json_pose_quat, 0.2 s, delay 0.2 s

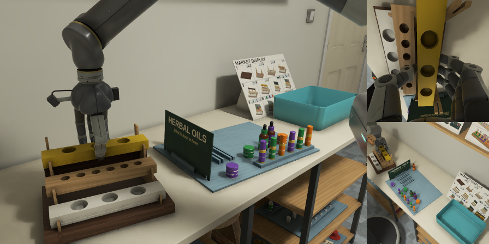R 752 29 148, 4 -3 -100, 71 -71 5, 44, tips 0 -35 175, 30 32 178, 0 32 178, -30 32 178. Base. Camera 297 629 475, 32 -89 -34, -94 -34 0
{"arm": {"position": [0.752, 0.029, 0.148], "rotation": [0.022, 0.924, 0.382, 0.010], "gripper": 0.044, "thumb": [0.000, -0.035, 0.175], "index": [0.030, 0.032, 0.178], "middle": [0.000, 0.032, 0.178], "ring": [-0.030, 0.032, 0.178]}, "base": [0.000, 0.000, 0.000]}

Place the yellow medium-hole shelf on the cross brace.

{"arm": {"position": [0.752, 0.029, 0.155], "rotation": [0.021, 0.924, 0.382, 0.010], "gripper": 0.058, "thumb": [0.000, -0.043, 0.175], "index": [0.030, 0.040, 0.178], "middle": [0.000, 0.040, 0.178], "ring": [-0.030, 0.039, 0.178]}}
